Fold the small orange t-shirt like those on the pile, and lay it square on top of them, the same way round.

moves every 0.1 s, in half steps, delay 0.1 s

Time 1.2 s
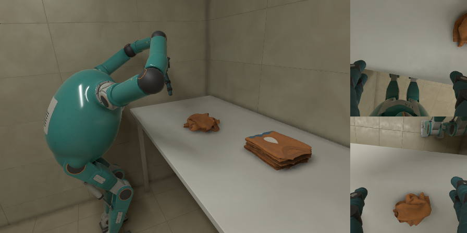C520 R484555497500600500447500585126t500425646i512574647m488574647e480531431 L476554579500600499553499415126t500575645i512426647m488426647e423510631

hold
R507502495500502500500
R519502488500506500500
R528504485500506500500
R530504484500506500500
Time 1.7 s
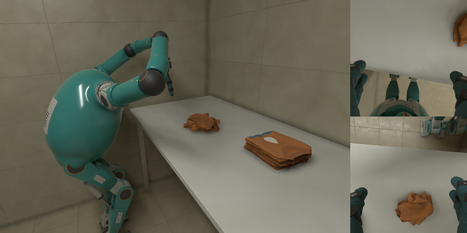C520 R487555496500600500450500586126t500425646i512574647m488574647e481533431 L476554579500600499553499415126t500575645i512426647m488426647e423510631

R528504485500508500500
R528504485500508500500
R533504481500508500500
R545506474500510500500
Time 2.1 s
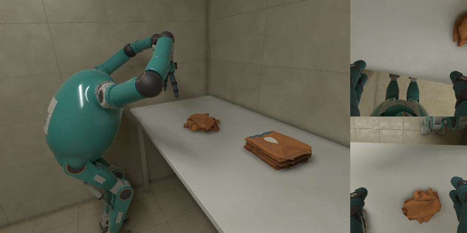C520 R494556492500600501454499589126t500425646i512574647m488574647e478534429 L476554579500600499553499415126t500575645i512426647m488426647e423510631

R558508467498514501500
R565510464497516499500
R569510462499518498500
R573510461500518500500
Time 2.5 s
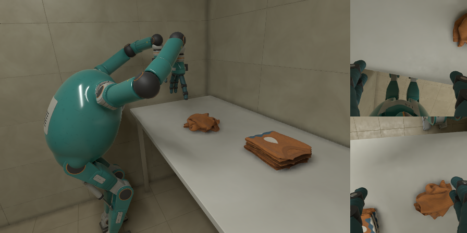C520 R507558485500600500464500593126t500425646i512574647m488574647e476534426 L476554579500600499553499415126t500575645i512426647m488426647e423510631

R576512457500518500500
R578512457499518498500
R578510457499518498500
R578510459499518498500
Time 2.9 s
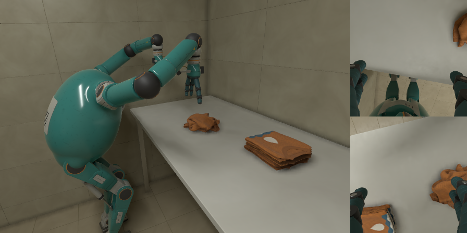C520 R524560476499600500477500597126t500425646i512574647m488574647e477534427 L476554579500600499553499415126t500575645i512426647m488426647e423510631

R578510459500518500500
R576512459500520500500
R575510462499518498500
R573510463499518498500
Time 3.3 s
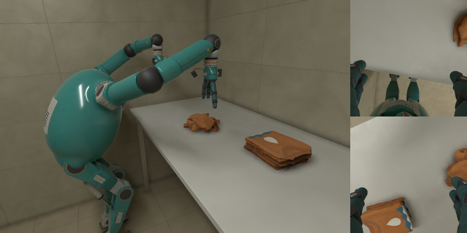C520 R541562466499600500491499600126t500425646i512574647m488574647e479530431 L476554579500600499553499415126t500575645i512426647m488426647e423510631

R572510463499516498500
R568510465499516498500
R563508469499514498500
R556506474499514498500
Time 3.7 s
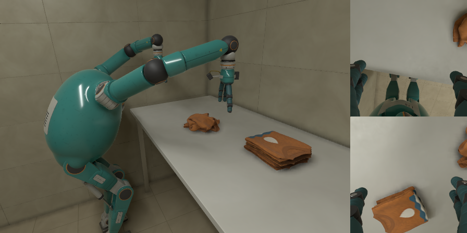C520 R556565457499600500504500600126t500425646i512574647m488574647e484524441 L476554579500600499553499415126t500575645i512426647m488426647e423510631

R551506476499512498500
R541506478500510500500
R528506485502508499500
R517504493501504497500e534540570
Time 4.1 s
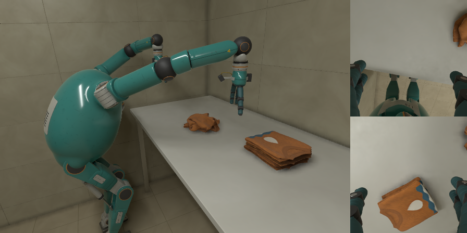C520 R565566452499600500512500599126t500425646i512574647m488574647e493525458 L476554579500600499553499415126t500575645i512426647m488426647e423510631

R507500497e520528546
hold
hold
hold
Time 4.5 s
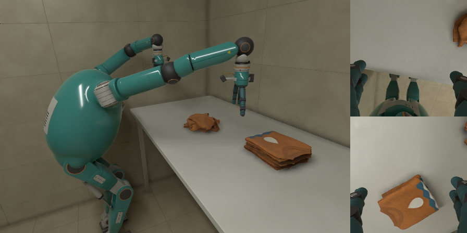C520 R567566452500600500513500599126t500425646i512574647m488574647e497530467 L476554579500600499553499415126t500575645i512426647m488426647e423510631

R500498506498494501500e483478468
R495500519498484501500e467462438
R489500528499478498500e466464440
R487506527500478500500
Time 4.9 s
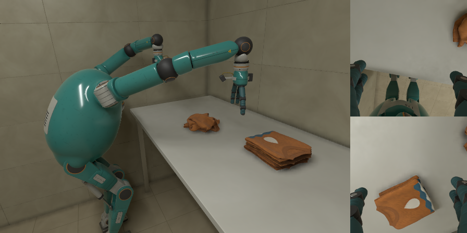C520 R566566455500600499505501600126t500425646i512574647m488574647e494526461 L476554579500600499553499415126t500575645i512426647m488426647e423510631

R488504530502476499500
R488504535502474499500
R486506536500472500500
R485506538500470500500
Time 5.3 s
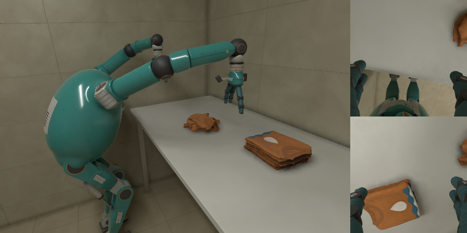C520 R563567462500600500486500599126t500425646i512574647m488574647e490522454 L476554579500600499553499415126t500575645i512426647m488426647e423510631

R484504541500468500500
R484504543500466500500
R484506543500466500500
R483506543500464500500
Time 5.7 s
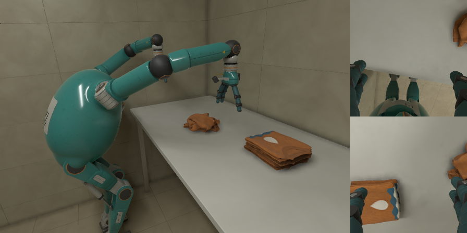C520 R560569471500600499462501593126t500425646i512574647m488574647e489522451 L476554579500600499553499415126t500575645i512426647m488426647e423510631

R483506545500464500500
R483506545500464500500
R482506548501464502500
R481506546501464502500
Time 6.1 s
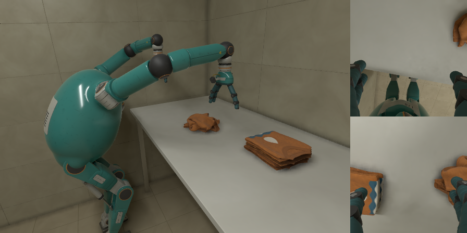C520 R556570481500600499439501579126t500425646i512574647m488574647e488521451 L476554579500600499553499415126t500575645i512426647m488426647e423510631

R483506545502464499500
R483506545502466499500
R483506543500466500500
R484506543500466500500
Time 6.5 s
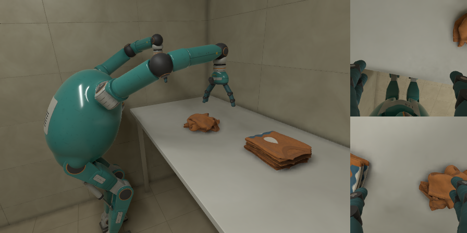C520 R552571491500600500420500560126t500425646i512574647m488574647e488520452 L476554579500600499553499415126t500575645i512426647m488426647e423510631

R486506540500468500500
R485506538500470500500
R485504538500470500500
R486504536500472500500
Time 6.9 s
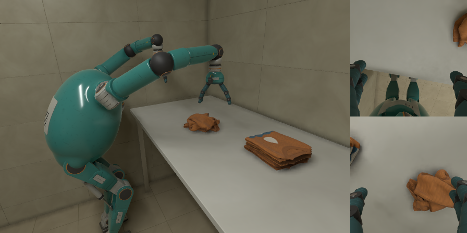C520 R549573499500600499408501539126t500425646i512574647m488574647e489519455 L476554579500600499553499415126t500575645i512426647m488426647e423510631

R487504533500474500500
R490504530501478502500e507504512
R491504525501480502500e506506509
R491504521500482500500
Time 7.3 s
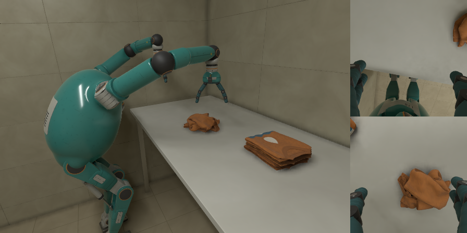C520 R546574507500600499402500521126t500425646i512574647m488574647e490519457 L476554579500600499553499415126t500575645i512426647m488426647e423510631

R494502513
hold
hold
hold
R508512499500490500500t500505500i500495500m500495500
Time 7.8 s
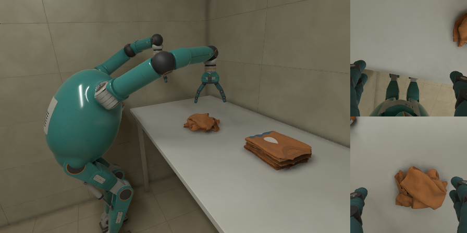C520 R545574509500600499401500514126t500425646i512574647m488574647e490519459 L476554579500600499553499415126t500575645i512426647m488426647e423510631

R513526499500480500500
R516536498502474499500
R518540497502472499500t500502500i500499500m500499500
R522544496500470500500t500509503i500493502m500493502
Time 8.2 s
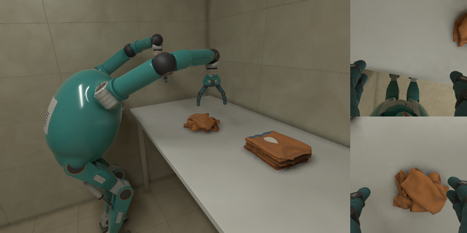C520 R548579509500600500400500502122t500430646i512569647m488569647e491520459 L476554579500600499553499415126t500575645i512426647m488426647e423510631

R523546498500466500500t500501500i500499500m500499500
R521546498502466499500t500507501i500494501m500494501
R521542498502470499500t500498499i500501499m500501499
R518536497500474500500t500505501i500496501m500496501
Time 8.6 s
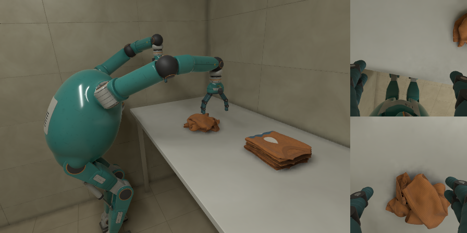C520 R552589508500600500403500477113t500434647i512565648m488565648e494524462 L476554579500600499553499415126t500575645i512426647m488426647e423510631

R514528499500478500500t500495499i500504499m500504499
R507516502i500503499m500503499
hold
R500500500500500500500t500498499
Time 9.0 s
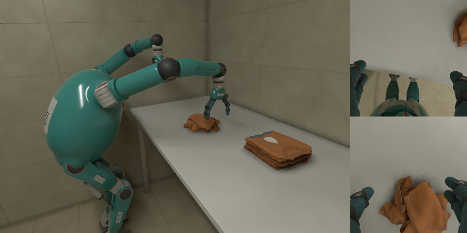C520 R555595508500600500407500463115t500433647i512566647m488566647e495526464 L476554579500600499553499415126t500575645i512426647m488426647e423510631

hold
hold
R492502501t500505500i500496500m500496500
R486504503t500513500i500488500m500488500
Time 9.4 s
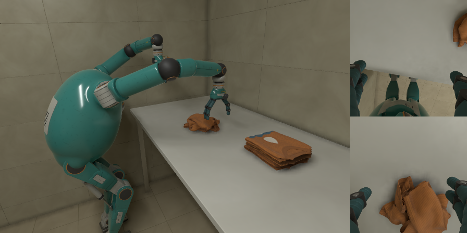C520 R555595508500600500407500463118t500432646i512567647m488567647e495526464 L476554579500600499553499415126t500575645i512426647m488426647e423510631

R484506504
R483506505t500508500i500489500m500489500
R479508506500502500500t500505500i500489500m500489500
R479508506t500504500i500488500m500488500
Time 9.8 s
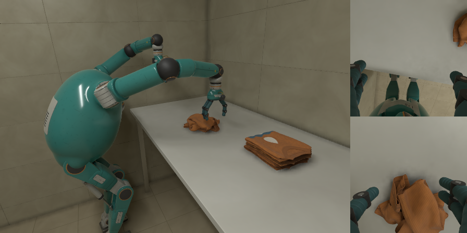C520 R551596509500600500407500463093t500444646i512554647m488554647e494526462 L476554579500600499553499415126t500575645i512426647m488426647e423510631

R479510506500502500500t500505500i500489500m500488500
R481512505t500507500i500488500m500488500
R481514505t500508500i500489500m500490500
R483516505500502500500t500509500i500495500m500495500
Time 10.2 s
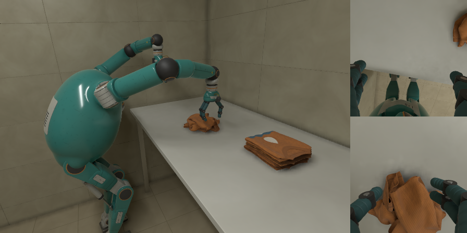C520 R547599510500600500407500464072t500451646i512540647m488540647e494525460 L476554579500600499553499415126t500575645i512426647m488426647e423510631

R484516504t500509500i500496500m500496500
R487518505500502500500t500509500
R491518504t500501500i500497500m500497500
R493518503t500509498i500491498m500491498
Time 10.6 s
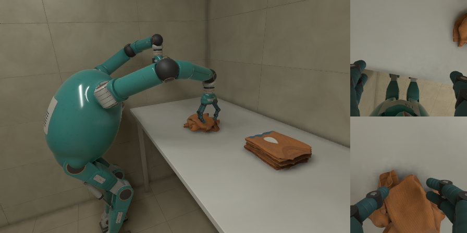C520 R543602511500600500406500465057t500461646i512535647m488535647e493526458 L476554579500600499553499415126t500575645i512426647m488426647e423510631

R496520501t500503499i500498499m500498499
R496522501t500510498i500495499m500495499
R496520501t500499501i500504501m500504501
R497520503i500504501m500504501
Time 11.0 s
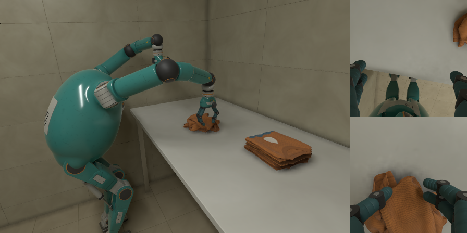C520 R542607511500600500406500465045t500468645i512530646m488530646e494526459 L476554579500600499553499415126t500575645i512426647m488426647e423510631

R499520503
R498520501
R500516500
R500514500
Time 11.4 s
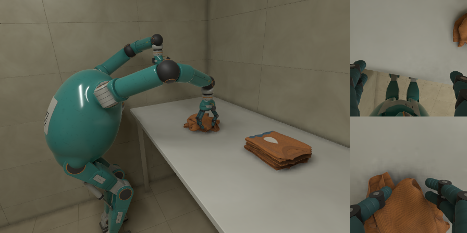C520 R542611512500600500406500465052t500465646i512534647m488534647e494527459 L476554579500600499553499415126t500575645i512426647m488426647e423510631

hold
hold
R500500500
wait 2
R499504503
R497508503
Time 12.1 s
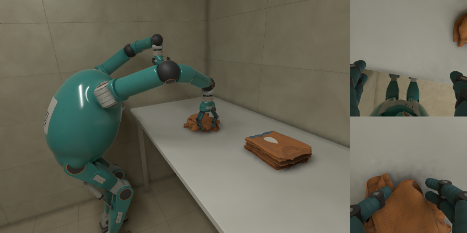C520 R542612512500600500406500465052t500464646i512534647m488534647e495528460 L476554579500600499553499415126t500575645i512426647m488426647e423510631

R495510504
R495508504
R497508503
R499510503
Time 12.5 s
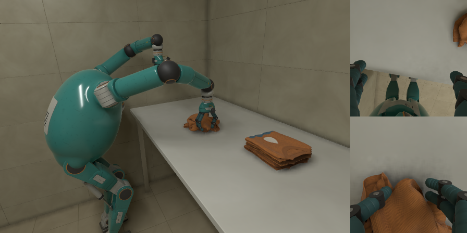C520 R541614513500600500406500465052t500464646i512534647m488534647e495528460 L476554579500600499553499415126t500575645i512426647m488426647e423510631

R499510503500502500500
R499510503
R499510503
R498510501
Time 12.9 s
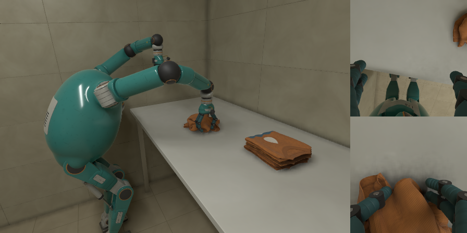C520 R541616513500600500406500466052t500464646i512534647m488534647e495529461 L476554579500600499553499415126t500575645i512426647m488426647e423510631

R500510500
R500510500
R500510500
R500500500
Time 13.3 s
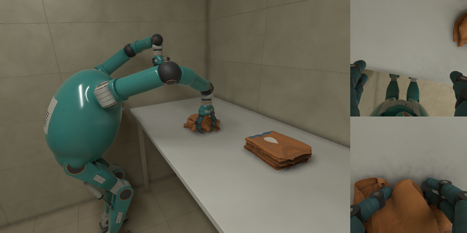C520 R541618513500600500406500466052t500465646i512534647m488534647e496529462 L476554579500600499553499415126t500575645i512426647m488426647e423510631

Rt500499500
hold
hold
hold
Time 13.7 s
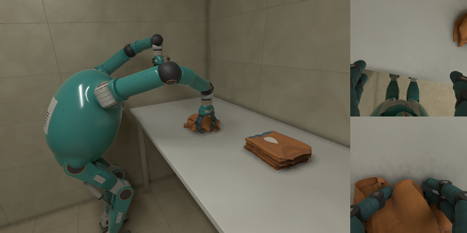C520 R541618513500600500406500466052t500465646i512534647m488534647e496529462 L476554579500600499553499415126t500575645i512426647m488426647e423510631

hold
Rt500502500i500497500m500497500
Rt500505500i500495500m500495500
R500502500
Rt500505500i500495500m500495500
R499504498t500505500i500495500m500495500
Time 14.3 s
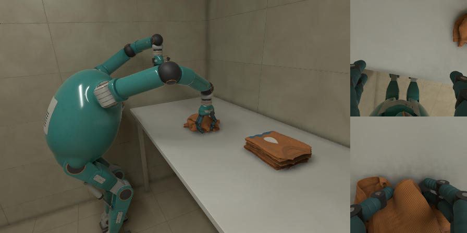C520 R541618514500600500406500466045t500468646i512530647m488530647e496529462 L476554579500600499553499415126t500575645i512426647m488426647e423510631

Rt500505500i500495500m500495500
Rt500505500i500495500m500495500
Rt500505500i500495500m500495500
Rt500505500i500495500m500495500
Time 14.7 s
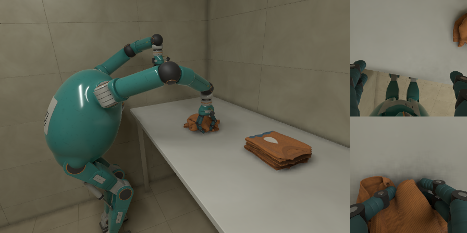C520 R541618513500600501406501466034t500473646i512524647m488524647e496529462 L476554579500600499553499415126t500575645i512426647m488426647e423510631

Rt500505500i500495500m500495500
Rt500505500i500495500m500495500
R498506501t500505500i500495500m500495500
Rt500505500i500495500m500495500
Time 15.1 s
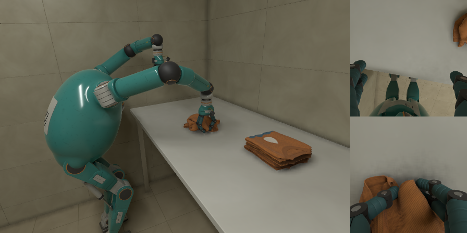C520 R541618513501600501406501466024t500478645i512519647m488519647e496529462 L476554579500600499553499415126t500575645i512426647m488426647e423510631

R499504498t500505500i500495500m500495500
Rt500504500i500495500m500495500
Rt500504500i500495500m500494500
Rt500504500i500495500m500494500
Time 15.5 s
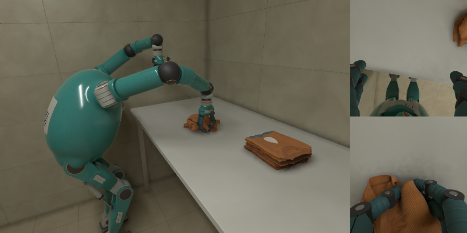C520 R541618514500600501406501466013t500483645i512513647m488514647e496529462 L476554579500600499553499415126t500575645i512426647m488426647e423510631

Rt500504501i500495500m500494500
Rt500504501i500495500m500494500
Rt500505500i500494499m500494499
Rt500506500i500494500m500493500
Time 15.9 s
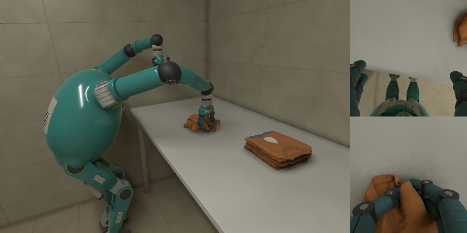C520 R541618514500600501406501466003t500488646i512508647m488508647e496529462 L476554579500600499553499415126t500575645i512426647m488426647e423510631

Rt500506500i500495500
Rt500501500i500494500m500493499
Rt500510496i500493497m500491496
R499506498t500520490i500485492m500483491
Rt500528484i500480488m500477487
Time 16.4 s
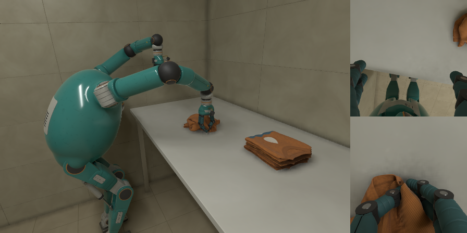C520 R541618514500600501406501466000t500489646i512503647m488505648e496529462 L476554579500600499553499415126t500575645i512426647m488426647e423510631

Rt500528484
Ri500481489
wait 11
R499506498
hold
hold
R499504498
hold
hold
hold
R500492500
R497482499
R498472501
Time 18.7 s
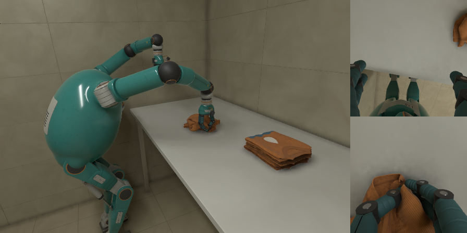C520 R541617513500600500406500466000t500491646i512502646m488505648e496529462 L476554579500600499553499415126t500575645i512426647m488426647e423510631

R498466501
R499460503
R499458503
R499456503500504500500
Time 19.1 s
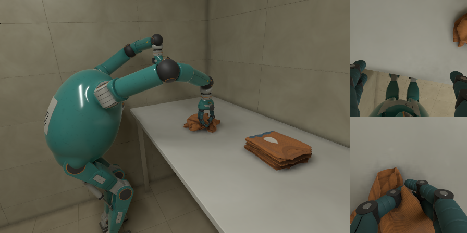C520 R540609514500600500406500466000t500491646i512502646m488505648e494527460 L476554579500600499553499415126t500575645i512426647m488426647e423510631

R497454503500508500500
R494454507498510501500
R493454509498512501500
R492454512500512500500
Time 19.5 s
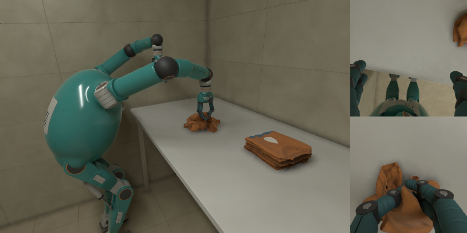C520 R539599515500600500404500472000t500491646i512502646m488505648e493524459 L476554579500600499553499415126t500575645i512426647m488426647e423510631

R490456513500512500500
R488458513500512500500
R487460516500510500500
R488464518498510501500
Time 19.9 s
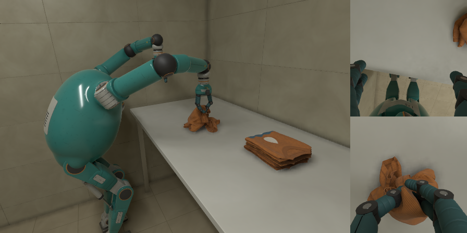C520 R537590518500600500402500481000t500491646i512502646m488505648e492521459 L476554579500600499553499415126t500575645i512426647m488426647e423510631

R489468515499508503500
R490472513501508502500
R491478510500506500500
R494486507
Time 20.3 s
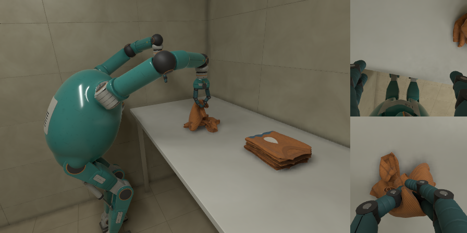C520 R535583521499600500401499487000t500491646i512502646m488505648e491518461 L476554579500600499553499415126t500575645i512426647m488426647e423510631

hold
hold
hold
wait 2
R501488502502502499500
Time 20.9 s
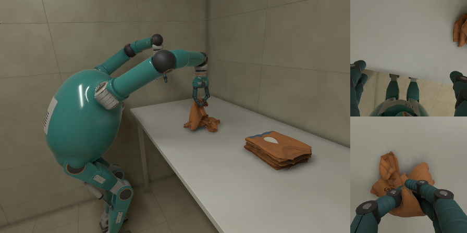C520 R534582521500600500401500487000t500491646i512502646m488505648e491518461 L476554579500600499553499415126t500575645i512426647m488426647e423510631

R499474503504504499500
R497464503503506497500
R496460506503506497500
R494458507506506498500
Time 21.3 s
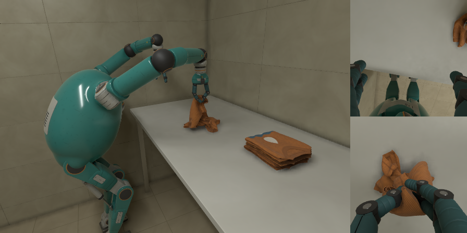C520 R534576522501600502400502490000t500491646i512502646m488505648e490517460 L476554579500600499553499415126t500575645i512426647m488426647e423510631

R494456507506506498500
R495454504505506496500
R493450505505506496500
R492446507506506498500
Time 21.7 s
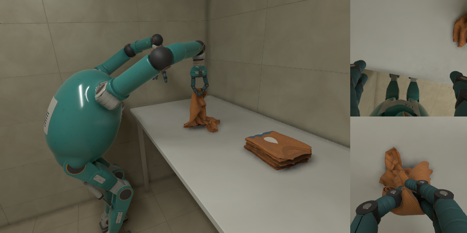C520 R533566523504600505400504495000t500491646i512502646m488505648e488515459 L476554579500600499553499415126t500575645i512426647m488426647e423510631

R492444507506506498500
R492444507505508496500
R492442507507508495500
R490440508507508495500
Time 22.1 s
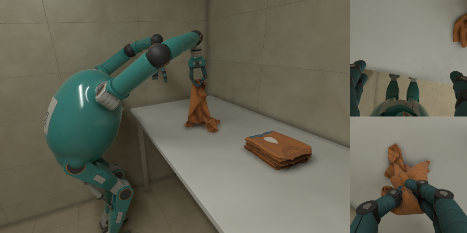C520 R531554525507599509400507501000t500491646i512502646m488504648e486512459 L476554579500600499553499415126t500575645i512426647m488426647e423510631

R490438508507508495500e495490504
R491438510509506494500
R492438507510506494500
R490436508514506492500
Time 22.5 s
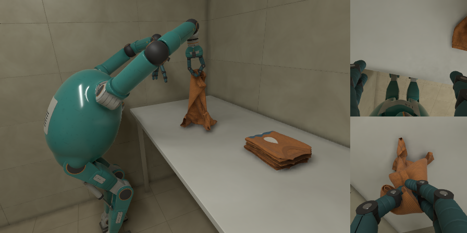C520 R530540527512598515401511507000t500491646i512502646m488504648e485509460 L476554579500600499553499415126t500575645i512426647m488426647e423510631

R488436509516506492500
R488436507516504492500
R488436507515504490500
R488438509515504490500
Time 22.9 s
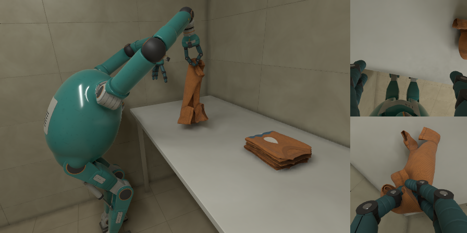C520 R527526529519595526402516512000t500491646i512502646m488504648e482506459 L476554579500600499553499415126t500575645i512426647m488426647e423510631

R487436510516504492500
R487438510516506492500
R486440508516506492500
R488440507513504490500
